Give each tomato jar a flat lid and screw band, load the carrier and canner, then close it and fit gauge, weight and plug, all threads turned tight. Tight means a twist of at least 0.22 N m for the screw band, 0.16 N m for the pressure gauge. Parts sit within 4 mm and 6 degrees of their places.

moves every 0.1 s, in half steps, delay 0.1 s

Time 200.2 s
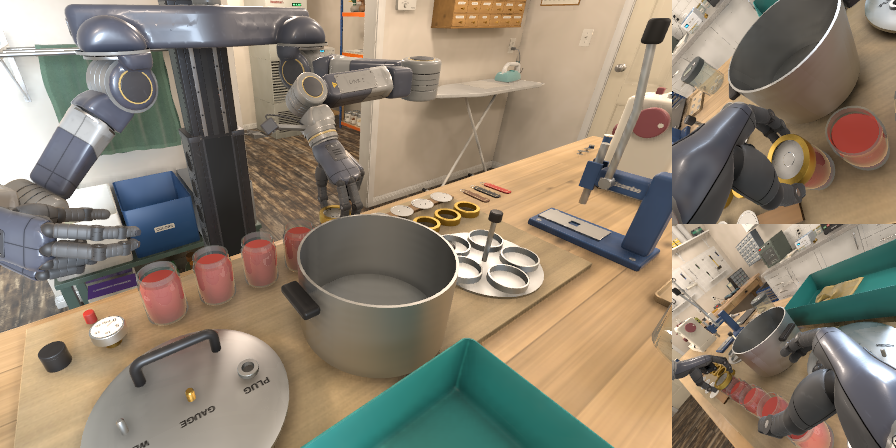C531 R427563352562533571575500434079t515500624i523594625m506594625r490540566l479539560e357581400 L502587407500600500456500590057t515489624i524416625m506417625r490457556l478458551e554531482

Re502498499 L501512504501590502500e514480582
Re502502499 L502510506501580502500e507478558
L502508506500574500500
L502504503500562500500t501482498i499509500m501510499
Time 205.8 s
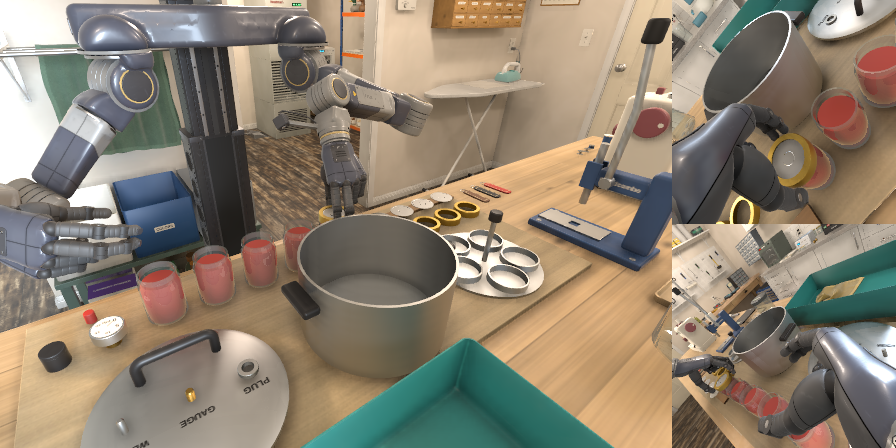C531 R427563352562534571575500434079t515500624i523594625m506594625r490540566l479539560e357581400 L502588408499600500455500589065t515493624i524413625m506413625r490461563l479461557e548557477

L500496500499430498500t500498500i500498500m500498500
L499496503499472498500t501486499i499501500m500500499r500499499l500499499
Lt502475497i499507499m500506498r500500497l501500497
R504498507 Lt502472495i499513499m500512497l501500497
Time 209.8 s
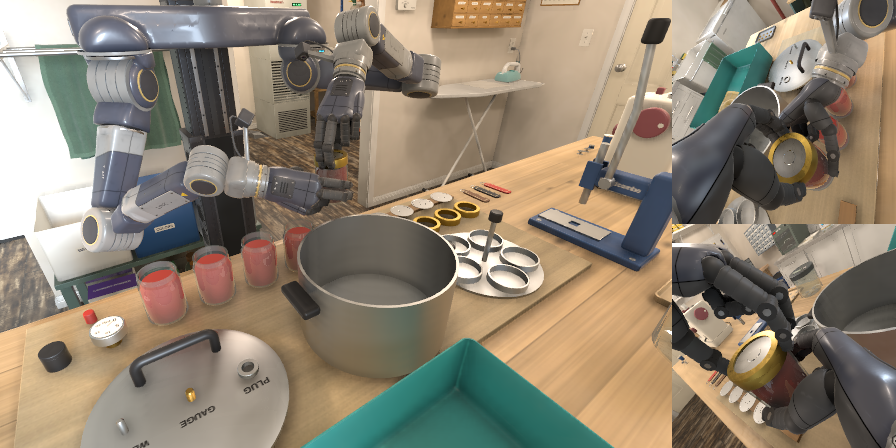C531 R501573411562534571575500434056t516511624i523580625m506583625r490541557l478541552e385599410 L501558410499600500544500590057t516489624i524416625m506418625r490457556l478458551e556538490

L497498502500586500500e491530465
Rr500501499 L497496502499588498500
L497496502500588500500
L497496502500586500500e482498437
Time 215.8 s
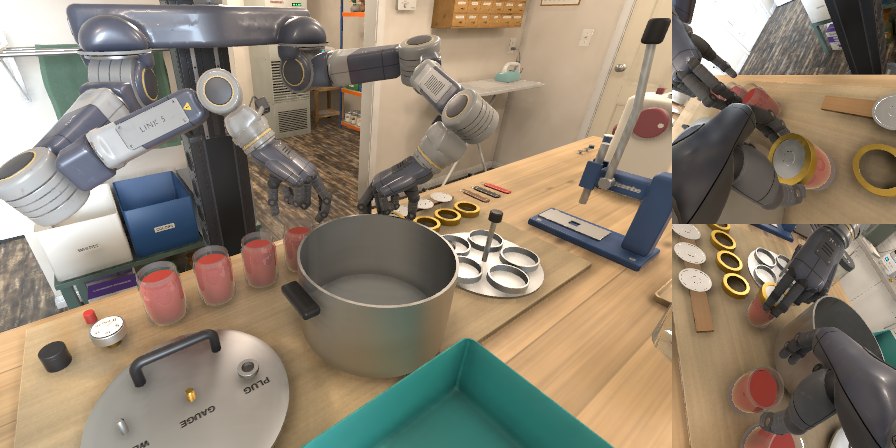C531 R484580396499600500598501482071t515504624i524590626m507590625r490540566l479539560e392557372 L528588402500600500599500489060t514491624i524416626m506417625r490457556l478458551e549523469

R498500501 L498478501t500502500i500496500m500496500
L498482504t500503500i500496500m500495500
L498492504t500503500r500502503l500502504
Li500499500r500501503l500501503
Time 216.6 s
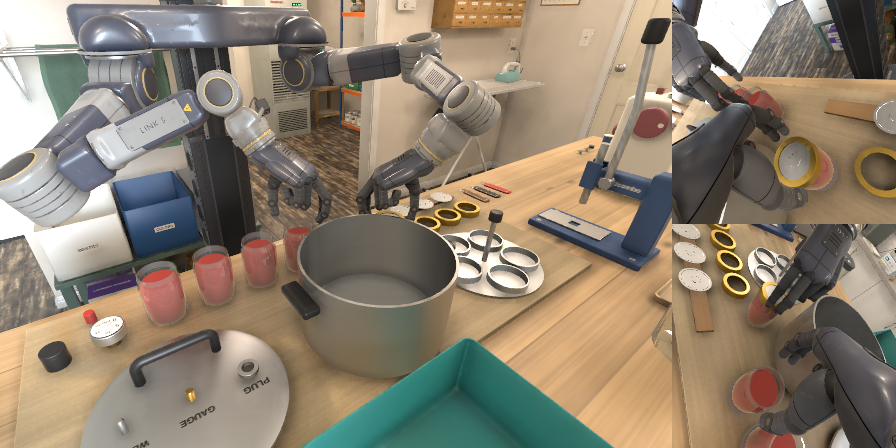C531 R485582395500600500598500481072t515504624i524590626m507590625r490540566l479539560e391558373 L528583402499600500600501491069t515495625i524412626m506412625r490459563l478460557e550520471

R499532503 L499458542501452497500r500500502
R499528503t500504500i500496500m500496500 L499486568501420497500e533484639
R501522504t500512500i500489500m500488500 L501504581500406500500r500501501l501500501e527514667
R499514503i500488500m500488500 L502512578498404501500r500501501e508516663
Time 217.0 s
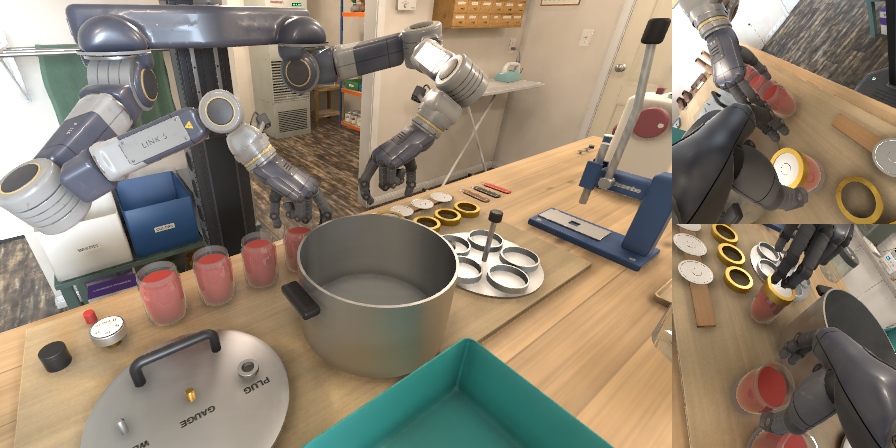C531 R485588396500600500598500481063t515508625i524586626m507585625r490540566l479539560e389563374 L529578414501600501591499542069t515495625i524412626m506412625r490459565l478460559e555517498

R498508501t500502500i500499500m500499500 L499528575498404501500e488508648
Rt501507500i499500500m500500499r500500498l500500498 L498546573500406500500l500501501e472488627
Rt501515499i499497500m499496499r500500497l501500497 L498558566500416500500e467482599
Rt501520497i499492499m499492498r500500497 L498562559500426500500e469476566
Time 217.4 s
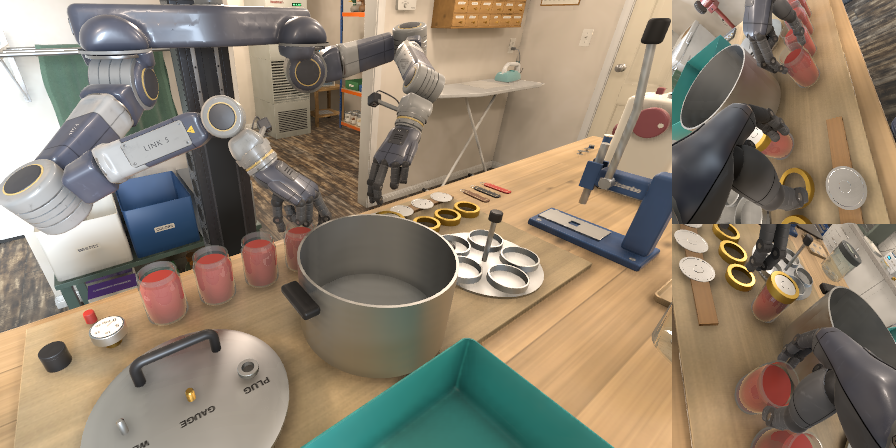C531 R485589396500600500598500481053t515514625i523582626m506581625r490540564l479539558e389563375 L530587430501600501543499590069t515495625i524412626m506412625r490460566l479461560e550516526

Rr500500497l501501497 L497558550500436500500e477480542
Rt501521496i500487498m500488498r500500497 L499548542500446500500e486498529
R502486506500506500500m500487498r500500497l500500498 L497534528500462500500e493514519
R509462521500518500500t500521496r500500497l500500498 L499516513500482500500
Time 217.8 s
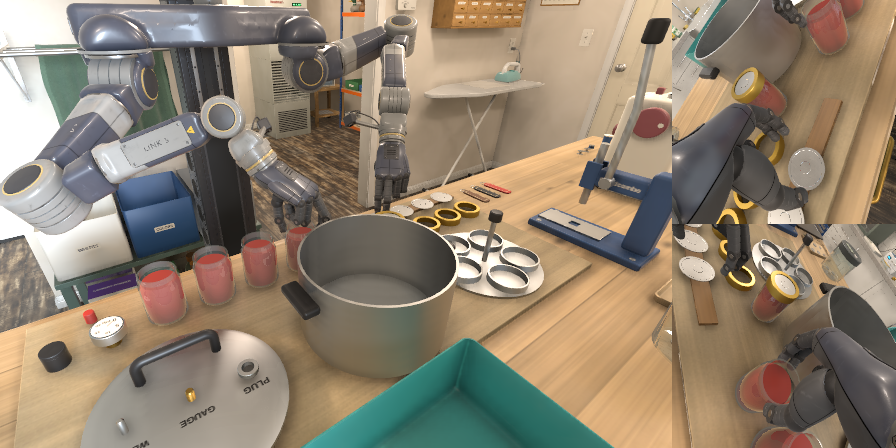C531 R485589396500600500598500480051t516515624i524581625m506580625r490540561l479540555e390563374 L529598439499600501505499600069t515495625i524412626m506412625r490460566l479461560e547515534

R517460537499528498500l500500498 L501502504499494498500
R524488547499536498500m500489498r500501497l500501498
R521514542500532500500e558502504 L498498501500500500500
R508520523500518500500e529502504
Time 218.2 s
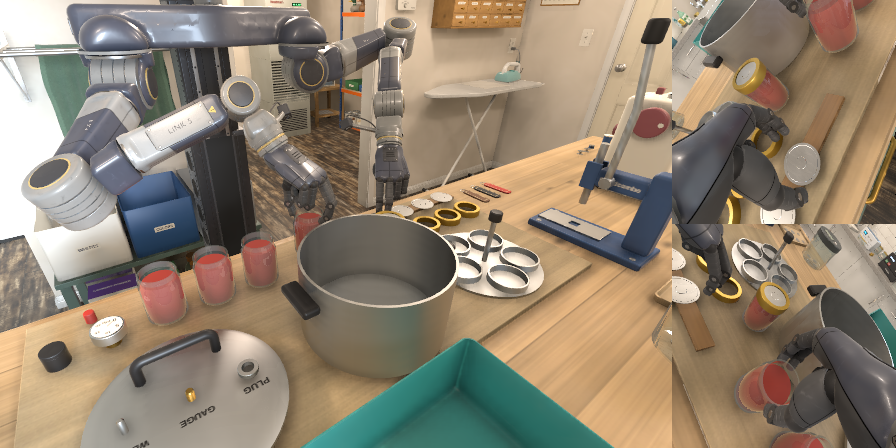C531 R490586404500600500591500458051t515514624i524580625m506580625r491541558l479540553e403560374 L530599439500600500502500600069t515495625i524412626m506412625r490460566l479461560e546515535

R499516506t501522496r499501499l500501499
R496512501
R497508499t501512499i499494500m500494499 L496498501
R498502501500498500500t500501500i500499500m500499500r501499500l500499501
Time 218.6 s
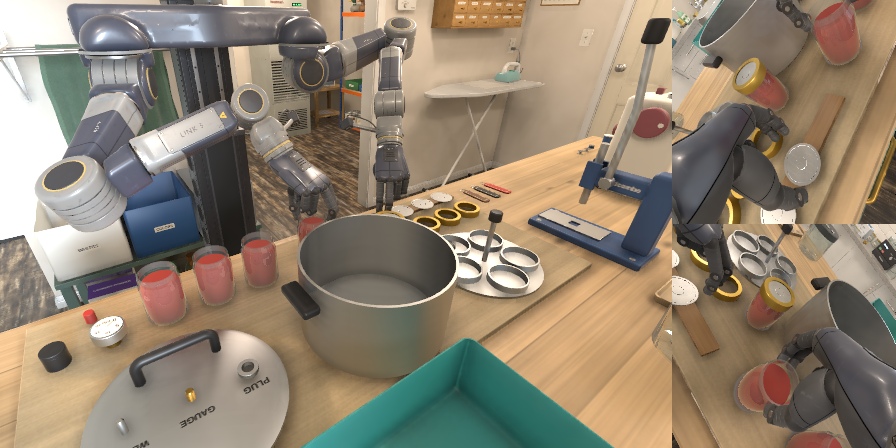C531 R490589405500600500590500455051t515514624i524581625m507580625r490542557l478541552e404562375 L530599439500600501502499600069t515495625i524412626m506412625r490460566l479461560e546515535

R497494499500496500500t500499500i500501500m500501500
R497484499t499498500i500503500m500503500
R496480501t499497500i500504500m500504500
Rt500493500i500507500m500507500r500500502l501500501
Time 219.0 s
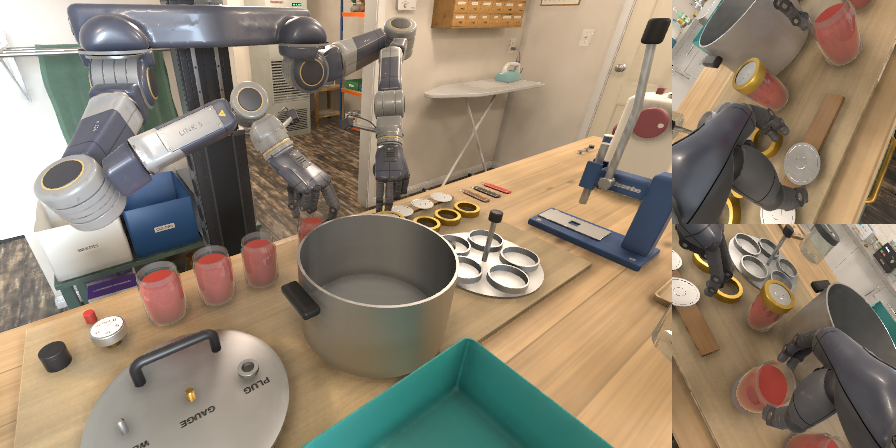C531 R490587405500600500590500457057t515511625i524584625m507583625r491541557l478540553e404561374 L530599439500600501502499600069t515495625i524412626m506412625r490460566l479461560e546515535

R497496502i500505500l500500502
Rr499500505l501498503
R498498501t500499500l501498503
Rl501498503
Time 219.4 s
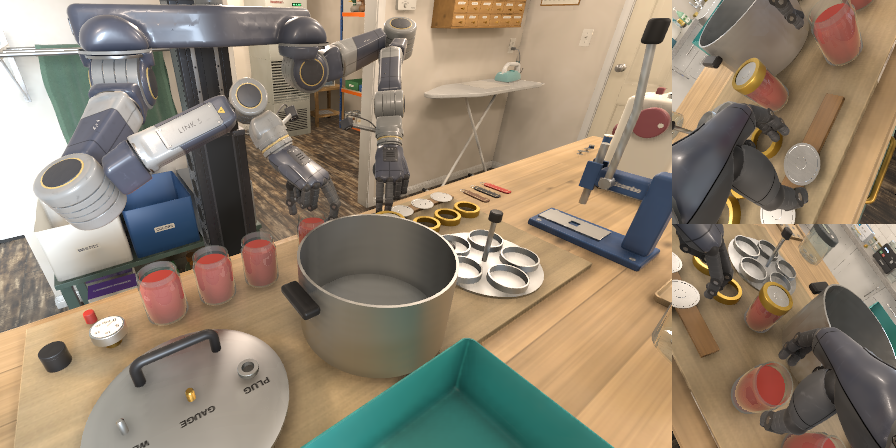C531 R490586405500600500590500457068t515505625i524588625m507588625r490540562l479539556e404560374 L530599439500600501502499600069t515495625i524412626m506412625r490460566l479461560e546515535

Rr500500502l500500502
R496500501r500500502
R494500499r500500502l500500501 L496498501
Rr500500502l500500501
Rr500500502l500500501
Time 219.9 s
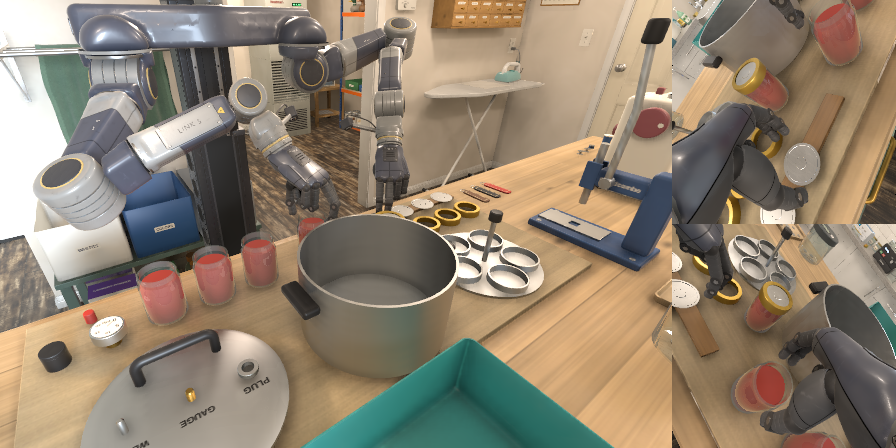C531 R490586405500600500590500457068t515505625i524588625m507588625r490540564l479538558e404561374 L529599439500600501502499600069t515495625i524412626m506412625r490460566l479461560e546515535

Rl500501501
hold
L497500499e502532511
Le501566519
Le497580524
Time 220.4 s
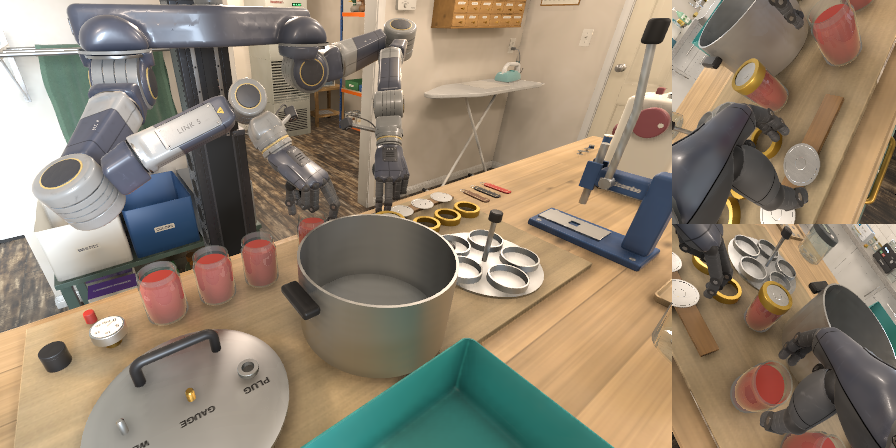C531 R490586405500600500590500457068t515505625i524588625m507588625r490540566l478539559e404561374 L529599439500600500502500600069t515495625i524412626m506412625r490460566l479461560e546522537

Le493582522
Le489586519
Le486586514
Le483584507
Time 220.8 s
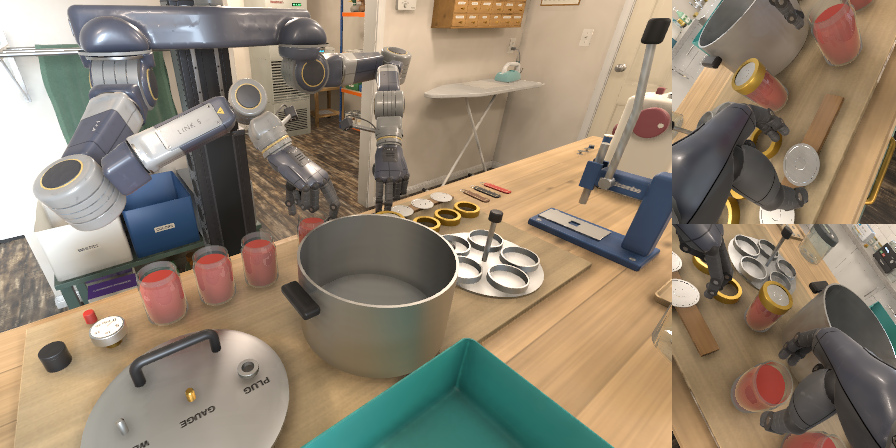C531 R490586405500600500590500457068t515505625i524588625m507588625r490540566l478539559e404560374 L529599439500600500502500600069t515495625i524412626m506412625r490460566l479461560e544540542

Le479584502
Le478582496
Le474582491
R498498501 Le471580486
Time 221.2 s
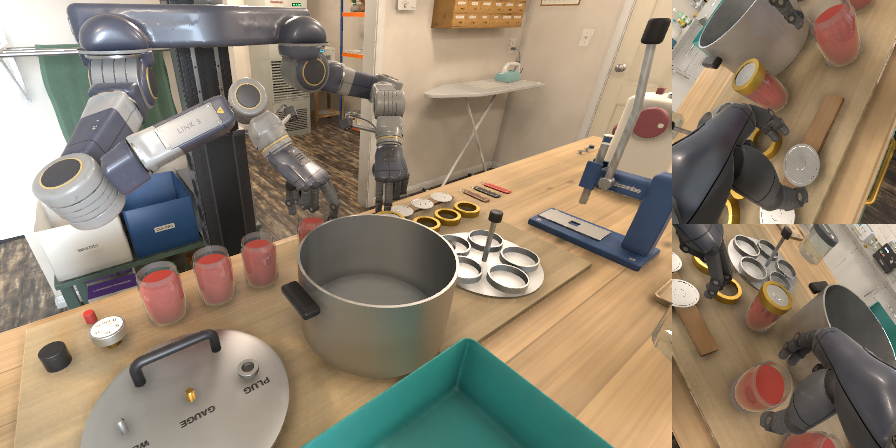C531 R490586405500600500590500457068t515505625i524588625m507588625r490540566l478539559e404561374 L529599439500600500502500600069t515495625i524412626m506412625r490460566l479461560e538559542

Le471576481
Le479552483
hold
hold
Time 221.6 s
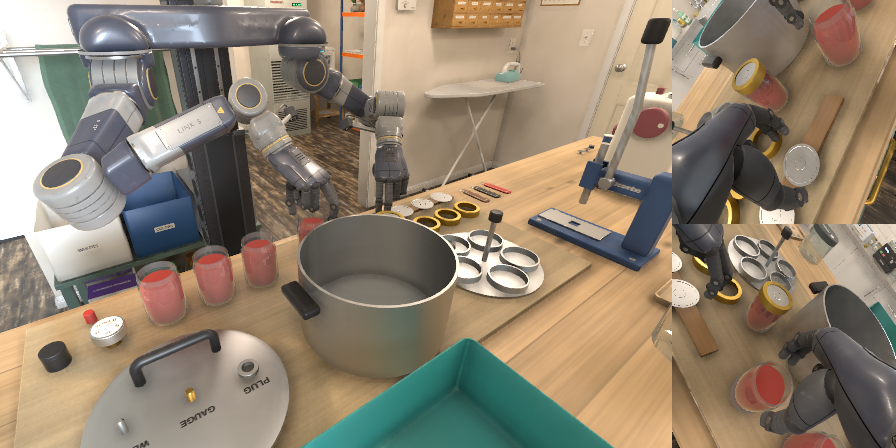C531 R490586405500600500590500457068t515505625i524588625m507588625r490540566l478539559e404560374 L529599439500600500502500600069t515495625i524412626m506412625r490460566l479461560e534570539

hold
R492470496502500499500t500494500i500506500m500506500 L498514501
R482442488506502494500 L500528500499502498500
R451444463517504482500e412514498 L500532500
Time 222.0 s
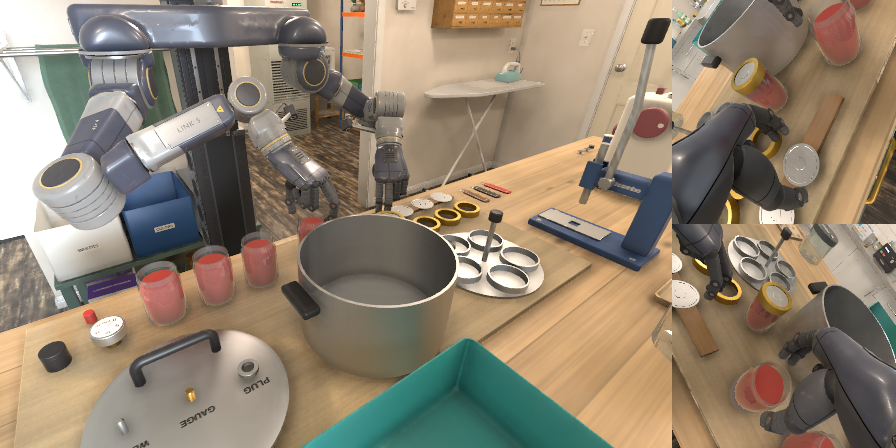C531 R489582404501600501590499457074t515502625i524592626m507591625r490540566l478539559e403559373 L530601439500600500502500600069t515495625i524412626m506412625r490460566l479461560e532571540

R419462436528504469500e347556527 L498528501t500496500i500503500m500504500
R405474422536506464500e331584564 L496520501t500494500i500505500m500507500
R403478420539506464500e358584590 L496512501t500497500i500501500m500501500r500500499l500499499
R406480421538508467500e394570597 L498506501t500498500i500502500m500502500r500500501l500499500
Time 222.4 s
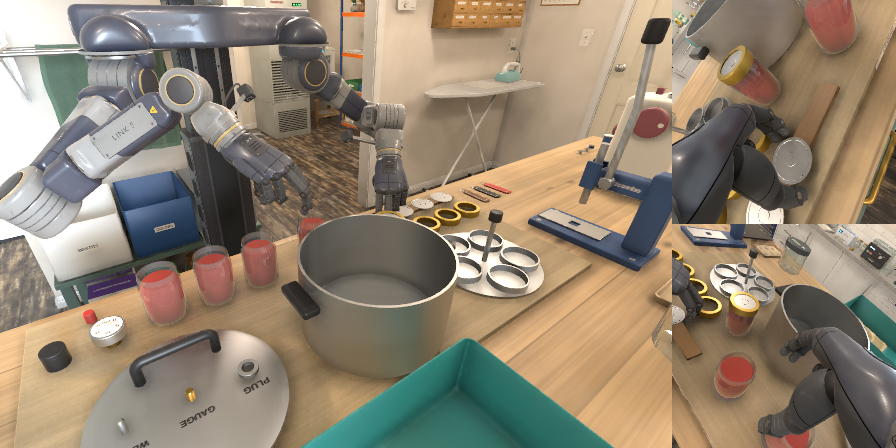C531 R473574391524595522587489452080t515499625i524594625m507594625r490540566l478539559e370574385 L530607439500600500503500600060t515491625i524415626m506416625r490460566l479461560e530573540

R409482421540508471500 Lt500496500i500505500m500505500
R410482423542506472500 L501502502i500505500m500505500r500500501l501500500
R407482422543506474500 Lt500496500i500505500m500505500
R408484424545506477500 Lt500498500i499500500m500501500r500500499
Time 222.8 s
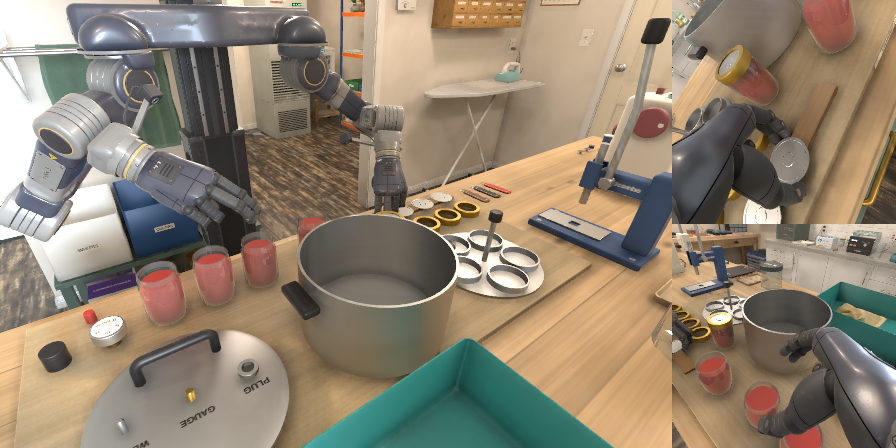C531 R454569375546576547581486443080t515499625i524594625m507594625r490540566l478539559e359584401 L530607439500600500503500600055t515489625i524418626m506419625r490460566l479460560e530573540

R410484426546506479500e484496508 L499496503r500500498l500500499
R413484428544506480500e484486494 L496470501r500500497l500500498
R420484433542504484500e487480487 L488440493t500497500i500501500m500502500l500500498
R437488448534504489500e492480484 L463430469500498500500
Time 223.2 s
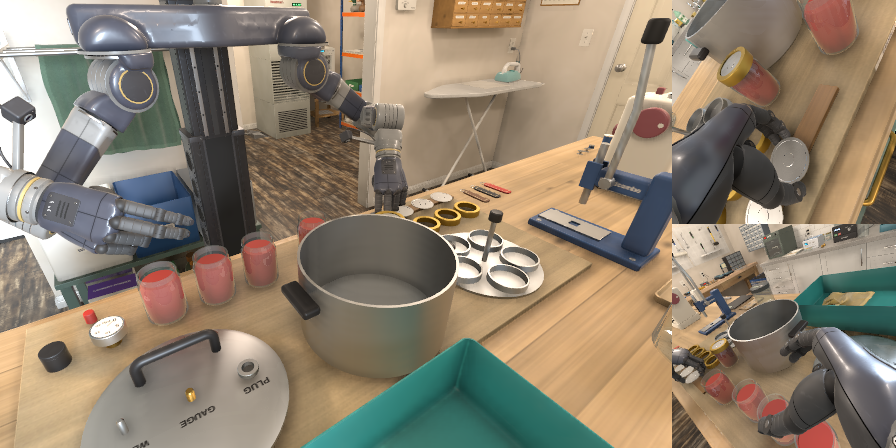C531 R435565359559548565576494436080t515499625i524594625m507594625r490540566l478539559e356582401 L529603438500600500503500600056t515489625i523418626m506418625r490460564l479460558e533571538

R455492465524502493500e496484486 L438432447500496500500
R479496483514502496500 L426438436500494500500
R495498496 L422442434500494500500
L421444432498494501500e550460359
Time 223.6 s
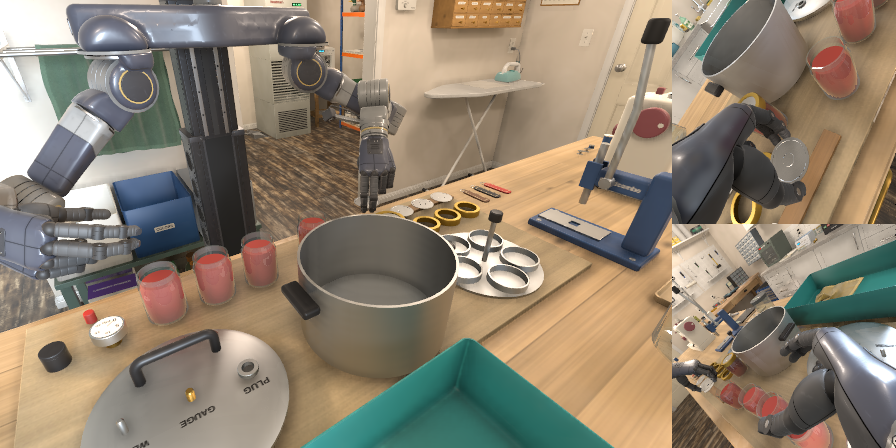C531 R427563352562533571575500434080t515499625i524594625m507594625r490540566l478539559e355580400 L516588427500600501500499600055t515488625i523418626m506419626r490460563l479460557e547565515

L418450432497494499500e534454352
L416466431499494498500e512462352
L420484433500494500500e492472366
L436500447498496501500e483484403
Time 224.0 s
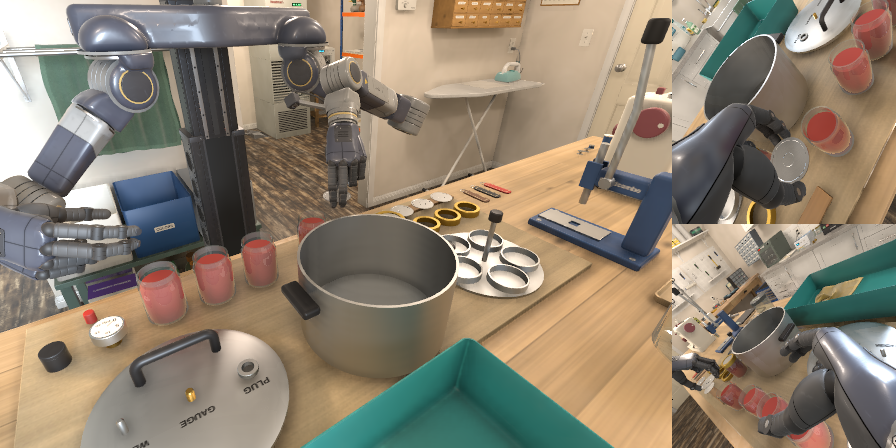C531 R427563352562534571575500434080t515499625i524594625m507594625r490540566l478539559e355580400 L498579412501600500495500600055t515488625i523418626m506419626r490460563l479460557e550557484

L455508465498498501500
R501498504 L478506486
L494502499
hold
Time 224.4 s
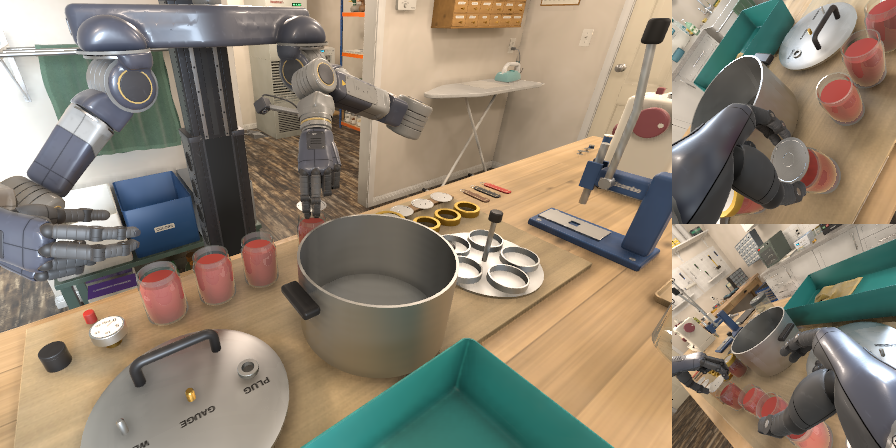C531 R427563352562534571575500434080t515499625i524594625m507594625r490540566l478539559e355580400 L490581404500600500493500600055t515488625i523418626m506419626r490460563l479460557e548556475

L499498503
L499498503
hold
hold
R501498504 L503500505
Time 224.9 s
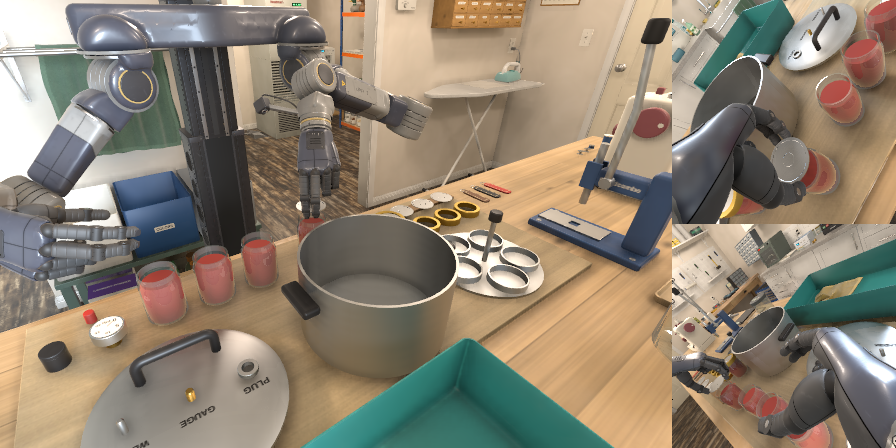C531 R427563352562534571575500434080t515499625i524594625m507594625r490540566l478539559e355580400 L490580404500600500494500600055t515488625i523418626m506419626r490460563l479460557e548556475

R503498505
hold
hold
hold
